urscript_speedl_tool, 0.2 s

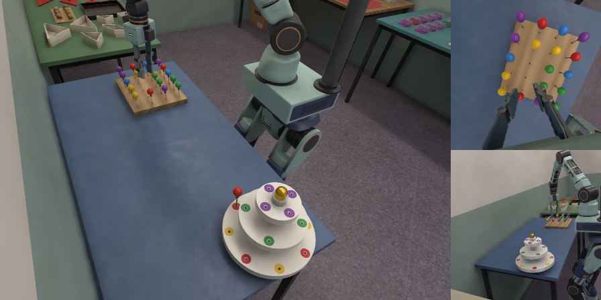R -273 549 978, -1 100 0, 46 1 89, 40. Base. Camera 701, 5 70 71, 100 -7 0

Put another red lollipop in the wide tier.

speedl(in_tool([0.202, 0.118, 0.025, -0.03, -0.06, 0.00]), a=5)
rq_move(181)
set_base([0.000, 0.000, 0.00])
